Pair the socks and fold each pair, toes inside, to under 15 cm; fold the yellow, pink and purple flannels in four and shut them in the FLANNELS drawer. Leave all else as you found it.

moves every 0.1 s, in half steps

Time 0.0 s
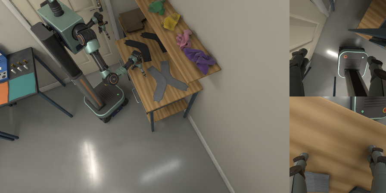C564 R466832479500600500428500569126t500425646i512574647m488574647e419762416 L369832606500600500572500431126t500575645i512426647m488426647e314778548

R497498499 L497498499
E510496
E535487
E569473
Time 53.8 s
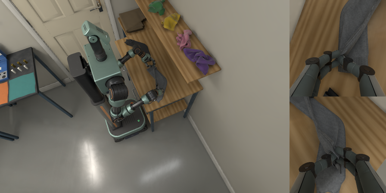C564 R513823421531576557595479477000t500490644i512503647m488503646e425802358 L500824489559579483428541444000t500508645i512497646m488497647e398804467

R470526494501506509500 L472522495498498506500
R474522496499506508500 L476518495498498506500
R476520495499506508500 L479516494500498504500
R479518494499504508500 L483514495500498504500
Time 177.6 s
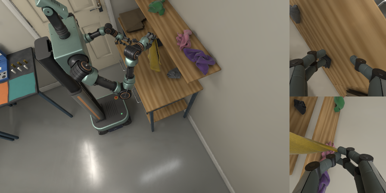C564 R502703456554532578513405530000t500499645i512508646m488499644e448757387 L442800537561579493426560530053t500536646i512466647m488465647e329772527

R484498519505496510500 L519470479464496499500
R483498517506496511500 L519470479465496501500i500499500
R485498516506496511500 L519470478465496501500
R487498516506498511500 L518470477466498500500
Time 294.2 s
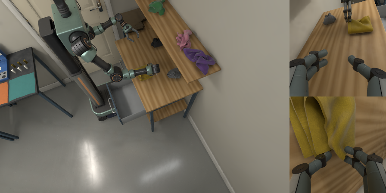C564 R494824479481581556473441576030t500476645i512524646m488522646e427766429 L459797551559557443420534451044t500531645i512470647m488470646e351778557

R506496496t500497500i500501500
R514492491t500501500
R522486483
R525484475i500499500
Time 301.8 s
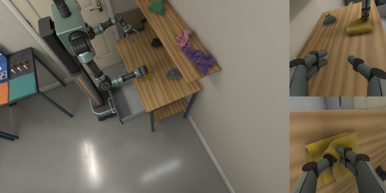C564 R471825469486587548475450583000t500492646i512504647m488505647e405773414 L459797551559557443420534451044t500531645i512470647m488470646e351778557

R483498489500516500500
R483498489500516500500
R483498489500516500500
R487498490500512500500
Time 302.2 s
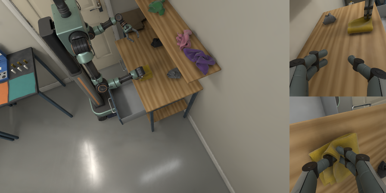C564 R468825467491587549485450585000t500492646i512504647m488505647e400772409 L459797551559557443420534451044t500531645i512470647m488470646e351778557

R491498495
R496498499500502500500
hold
hold
hold
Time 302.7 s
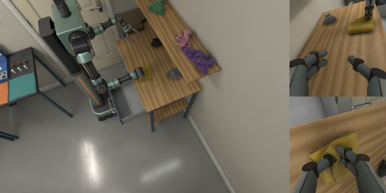C564 R468825466492587549486450586000t500492646i512504647m488505647e399771407 L459797551559557443420534451044t500531645i512470647m488470646e351778557

Rt500523487i500482490m500484491
R498496499t500511493i500493495m500494495
Rt500495498i500509499m500508499
R498496499t500486500i500516500m500515500
R499496497t500485501i500517500m500515501
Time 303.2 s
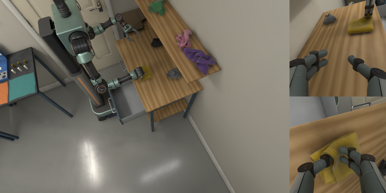C564 R468825466492587549486450586013t500484645i512514647m488515646e399771407 L459797551559557443420534451044t500531645i512470647m488470646e351778557

R499494497t500489501
R497496497t500496500i500504500m500504500
R498498495
R501498485t500501500
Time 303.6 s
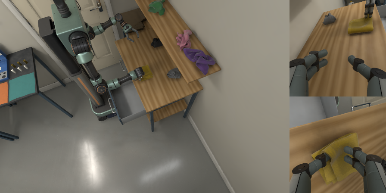C564 R468824465492587549486450586027t500478646i512521647m488521647e399771406 L459797551559557443420534451044t500531645i512470647m488470646e351778557

R502496477
R505496472
R505496472
R504496474
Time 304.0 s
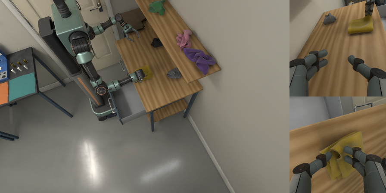C564 R469824459492587549486450586026t500478646i512521647m488521647e400768401 L459797551559557443420534451044t500531645i512470647m488470646e351778557

R508494475
R518478492493494495500
R529458507486486492500
R534448517483484494500
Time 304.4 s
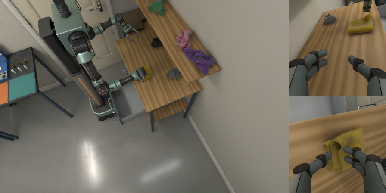C564 R474818458492590543479456588026t500478646i512521647m488521647e404767401 L459797551559558443420534451044t500531645i512470647m488470646e351778557

R534450517482486495500
R519468512489492496500
R505486504
hold
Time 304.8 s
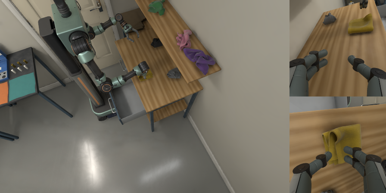C564 R478813460492593537474463589026t500478646i512521647m488521647e410769407 L459798552559557443420534451044t500531645i512470647m488470646e351778557

hold
R502510518491494496500t500496500i500504500m500503500
R507520537479488494500t500488500i500512500m500512500
R510524547475488492500t500486500i500514500m500514500
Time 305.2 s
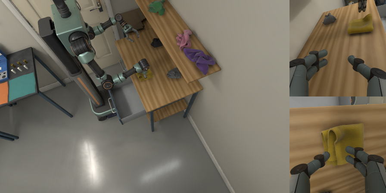C564 R479816464493596528468472590040t500471646i512528647m488528647e410772416 L459797551559558443420534451044t500531645i512470647m488470646e351778557

R510522547476488491500
R509522544476488491500m500505500
R508522542476488491500
R504522529479492494500
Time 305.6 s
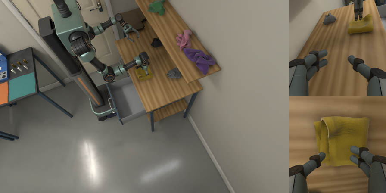C564 R481822473497599510459489591054t500464646i512535647m488535647e409775437 L459797552559557443420534451044t500531645i512470647m488470646e351778557

R503522520482496495500
R501524515487498495500
R501524513489498496500
R500520506493498497500
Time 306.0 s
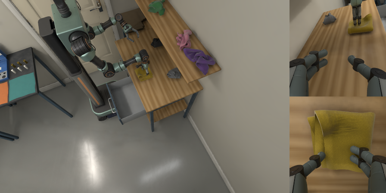C564 R482827476499600501458499591054t500464646i512535647m488535647e408775446 L459797552559557443420534451044t500531645i512470647m488470646e351778557

R499518502
R498518499
R498518499
R498516499
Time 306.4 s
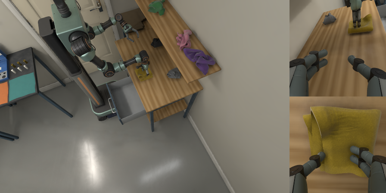C564 R482831476500600500457500590054t500464646i512535647m488535647e408775447 L459797552559557443420534451044t500531645i512470647m488470646e351778557

R498516499
R498514499
Rm500501500
hold
Ri500502501
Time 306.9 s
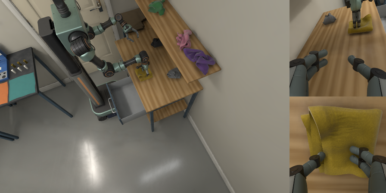C564 R482831476500600501457499590053t500464646i512534646m488534646e408775447 L459797552559557443420534451044t500531645i512470647m488470646e351778557

R497510497t500504500i500497501m500497501
R497508497t500505500i500496501m500496501
R499506497t500505500
Rt500505500i500495500m500495500
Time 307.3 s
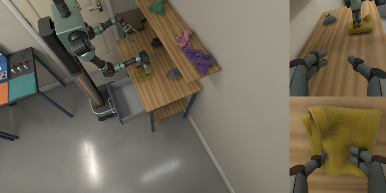C564 R482831476500600501457499590048t500467646i512533647m488533647e408775447 L459797552559557443420534451044t500531645i512470647m488470646e351778557

Rt500505500i500495500m500495500
Rt500505500i500495500m500495500
Rt500505500i500495500m500495500
Rt500505500i500495500m500495500
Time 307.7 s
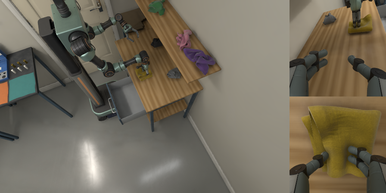C564 R482831476500600501457499590041t500472646i512530647m488530647e408775447 L459797552559557443420534451044t500531645i512470647m488470646e351778557

Rt500505500i500495500m500495500
Rt500506500i500495500m500499500
Rt500506500i500495500m500501500
Rt500506500i500495500m500501500
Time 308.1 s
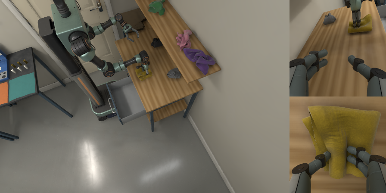C564 R482831476500600501457499590035t500477646i512529647m488529646e408775447 L459797552559557443420534451044t500531645i512470647m488470646e351778557

Rt500506500
Rt500506500i500499500
Rt500506499
Rt500507499
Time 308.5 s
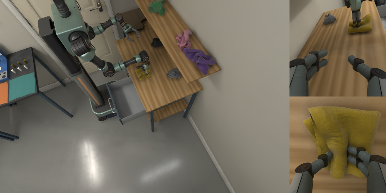C564 R482831476500600501457499590030t500482646i512529647m488529646e408775447 L459797552559557443420534451044t500531645i512470647m488470646e351778557

R497506497498500499500t500507499
Ri500499500
Rt500506500i500499500
Rt500506500
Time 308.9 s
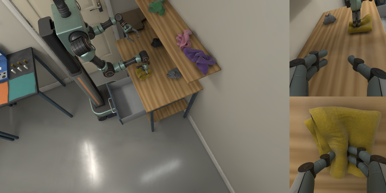C564 R482831476500600501457500590026t500487646i512530647m488530646e408775447 L459797552559557443420534451044t500531645i512470647m488470646e351778557

Rt500506499i500499500
Rt500507497i500495499m500495499
Rt500514493i500487498m500488498
R494500498t500521488i500481495m500482495
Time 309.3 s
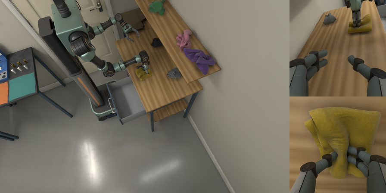C564 R482831476500600501457499590017t500493644i512527646m488527646e408775447 L459797552559557443420534451044t500531645i512470647m488470646e351778557

R497490497t500520489i500481495m500482496
R498484495
R499480497
R498480499i500484496m500486496
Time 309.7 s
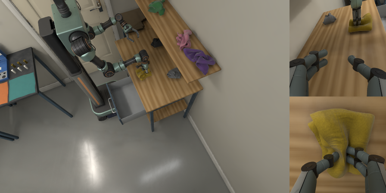C564 R482828476500600500457500590011t500496643i512524646m488524646e408775447 L459797552559557443420534451044t500531645i512470647m488470646e351778557

R498476499
R495468496504502501500m500486496
R491460495508502501500t500517491 L498498499
R488456491508502501500
